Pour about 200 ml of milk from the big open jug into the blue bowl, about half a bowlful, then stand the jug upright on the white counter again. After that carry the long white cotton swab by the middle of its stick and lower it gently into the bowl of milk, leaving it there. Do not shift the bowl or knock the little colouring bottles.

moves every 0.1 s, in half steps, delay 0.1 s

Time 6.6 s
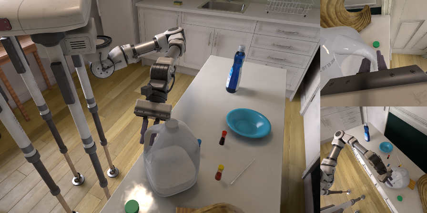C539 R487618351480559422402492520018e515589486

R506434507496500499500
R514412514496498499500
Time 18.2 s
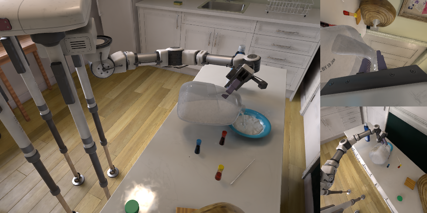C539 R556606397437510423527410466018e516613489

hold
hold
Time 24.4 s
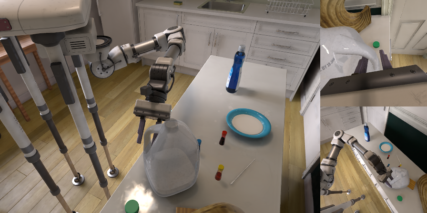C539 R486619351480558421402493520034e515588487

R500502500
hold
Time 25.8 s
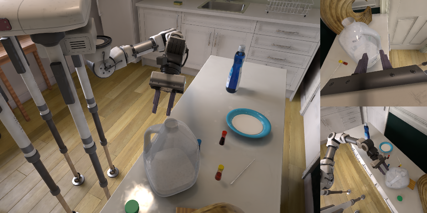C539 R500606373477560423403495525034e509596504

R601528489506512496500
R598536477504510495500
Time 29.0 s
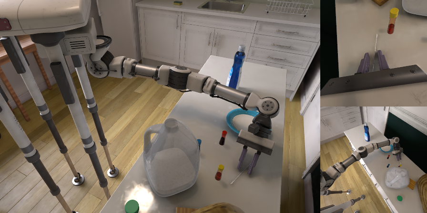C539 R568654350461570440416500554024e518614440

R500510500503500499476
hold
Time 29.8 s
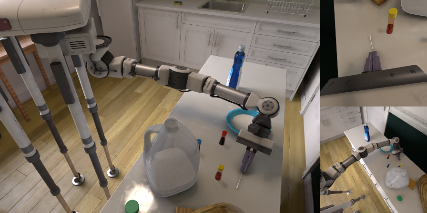C539 R568654351461570441416499555001e518614439

R503506497
R505502498
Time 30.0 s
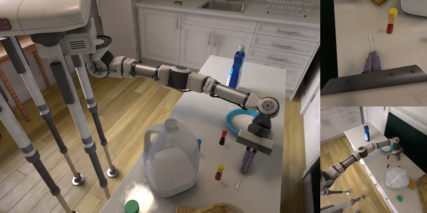C539 R568654351461570441416499555001e518614439

R506490502501496498500
R507476509501494498500
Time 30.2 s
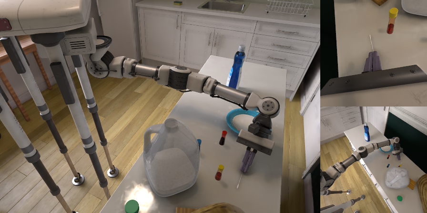C539 R568654351461571441416499554001e518614439

R509456525501492498500
R515444543504486500500
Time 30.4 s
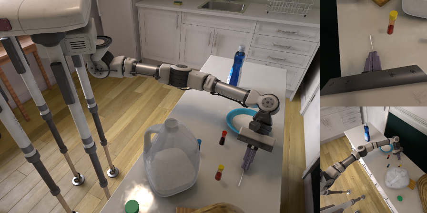C539 R569650352463571440415500552001e519613442

R523442565507480499500
R527448582507474499500
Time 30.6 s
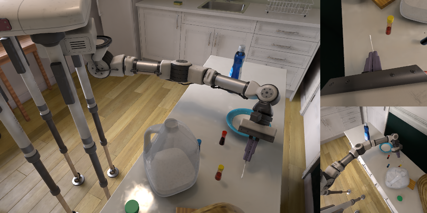C539 R571644358467573440412499547001e520611448

R531458594510470497500
R533468600512468498500
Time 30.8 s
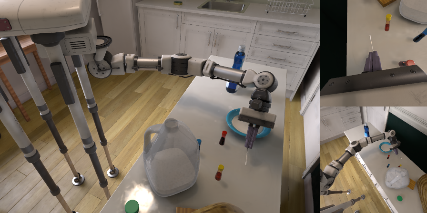C539 R574637370477576439406499534001e521607464

R535478600510468497500
R534486602510466497500
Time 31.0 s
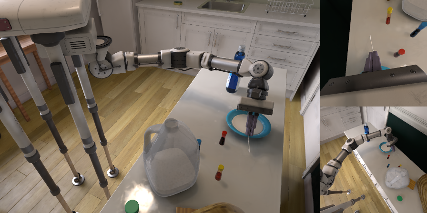C539 R577635378483578439403498525001e520605470

R536496603512466498500
R535504600512466498500
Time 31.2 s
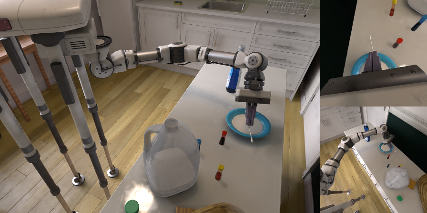C539 R581634389492580441401499512001e519604480

R529516587512470498500
R524524570509474499500
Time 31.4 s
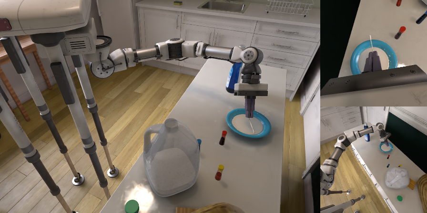C539 R584635400500583444400499499001e516602488

R515526543504482500500
R507524520503490499500
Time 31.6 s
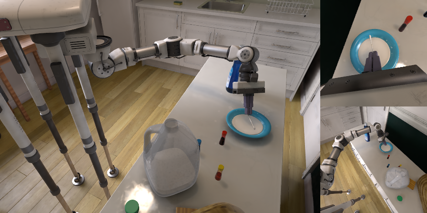C539 R587638407505584446400499490001e514602493

R501516507503496499500
hold
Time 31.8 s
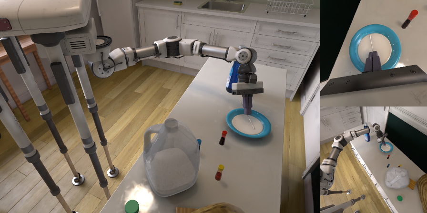C539 R587640408506585447401500488001e513602495

hold
hold
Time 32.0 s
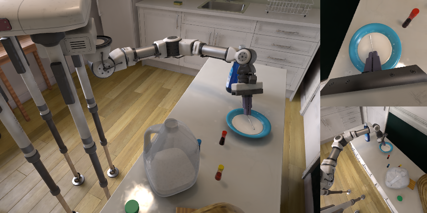C539 R587640408507585447401500488001e513602496

hold
hold
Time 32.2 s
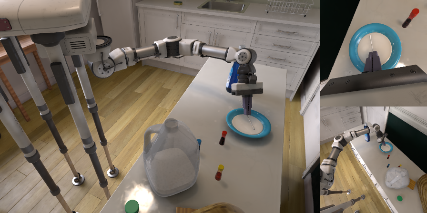C539 R587640408507585447401500488001e513602496

R501500498
hold
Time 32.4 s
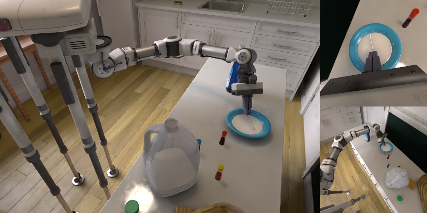C539 R587640408507585447401500488001e513602496

hold
hold
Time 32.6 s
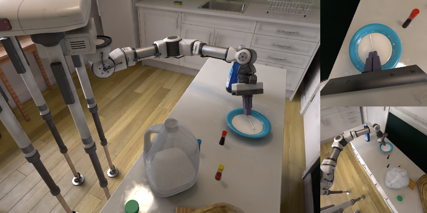C539 R587640408507585447401500488001e513602495

hold
R500504500
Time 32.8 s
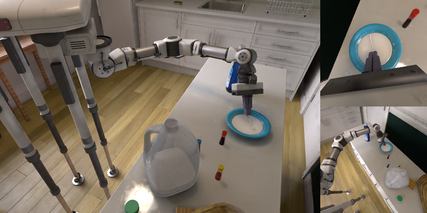C539 R587640408507585447401500488001e513602495

R500510500
R502514501
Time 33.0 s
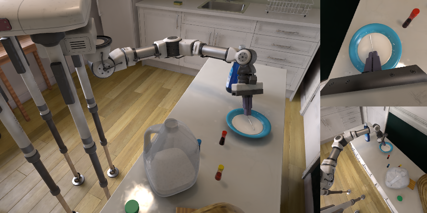C539 R587641408507585447401500488001e513603495

R502518501
R500520500
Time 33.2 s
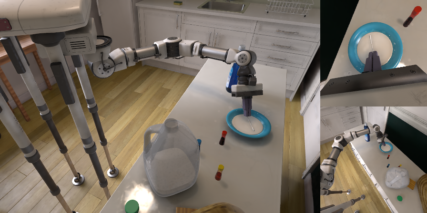C539 R587642408507585447401500488001e513603495

R498518499
R500514500
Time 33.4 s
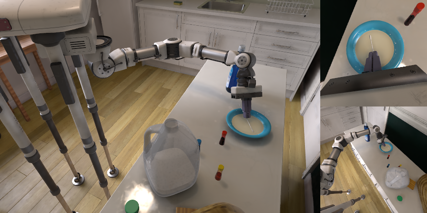C539 R587645408507585447401500488001e513605496

R500510500
R500506500
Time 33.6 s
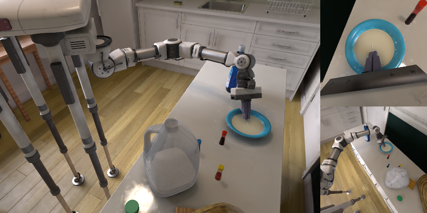C539 R587646408507585447401500488001e513605496

R500504500
hold
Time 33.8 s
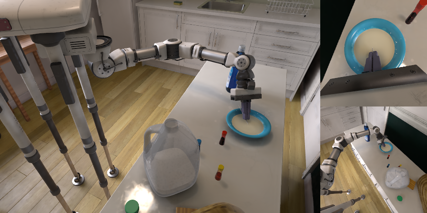C539 R587647408507585447401500488001e513606496

hold
R500500500500498500524
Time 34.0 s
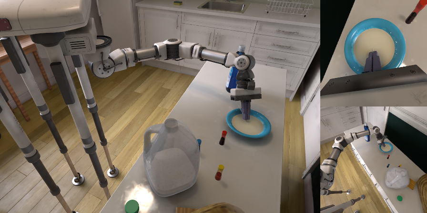C539 R587647408507585447401500488001e513606496

hold
hold
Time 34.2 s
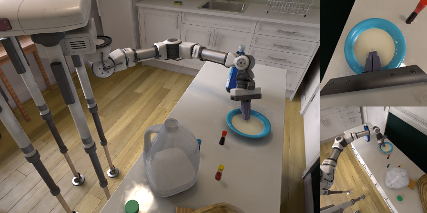C539 R587647408507585447401500487001e513606496

hold
hold
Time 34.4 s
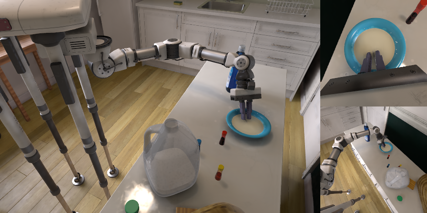C539 R587647408507585447401500487020e513606496

hold
hold
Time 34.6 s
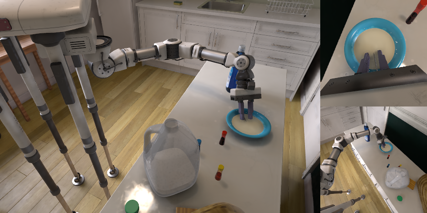C539 R587647408507585447401500487024e513606496

hold
R500496500500500500535
